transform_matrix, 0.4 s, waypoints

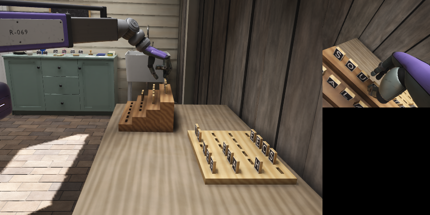R 574 564 188, 12 0 -99, 99 11 12, 21, tips 15 29 122, 24 65 123, 6 66 123, -9 31 78, -18 32 70. Base. Camera 526 -543 382, 5 96 -29, 100 -4 3
matrix: -0.113 0.987 0.117 0.574 0.994 0.113 0.003 0.564 -0.010 0.116 -0.993 0.188; gripper: 0.021; thumb: 0.015 0.029 0.122; index: 0.024 0.065 0.123; middle: 0.006 0.066 0.123; ring: -0.009 0.031 0.078; little: -0.018 0.032 0.070
base: 0.000 0.000 0.000

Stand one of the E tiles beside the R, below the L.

matrix: -0.059 0.991 0.118 0.684 0.998 0.059 0.005 0.465 -0.002 0.118 -0.993 0.183; ring: -0.009 0.031 0.077; little: -0.018 0.033 0.071
